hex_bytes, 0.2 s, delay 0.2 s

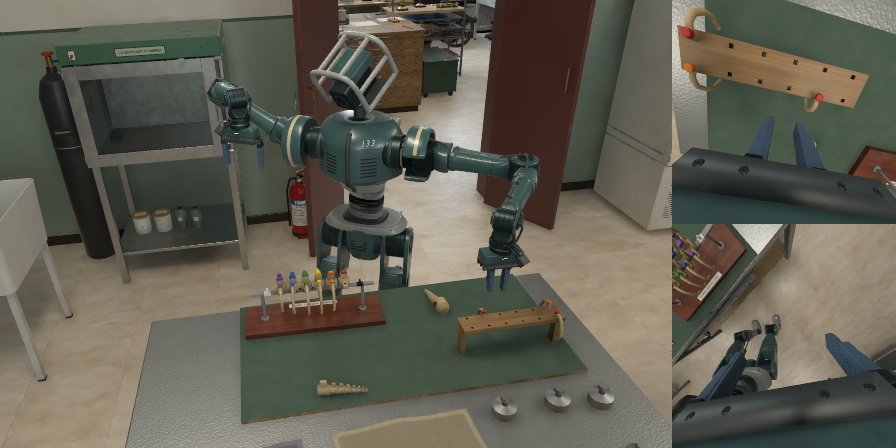R -316 664 1608, 0 100 0, -93 0 36, 110. L 415 902 1230, -1 100 -1, -99 -1 -16, 28. Base. Camera 1079, -2 49 87, 100 3 0

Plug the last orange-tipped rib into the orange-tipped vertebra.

8008008008008008000008A15EF83E800800800BE8800800800
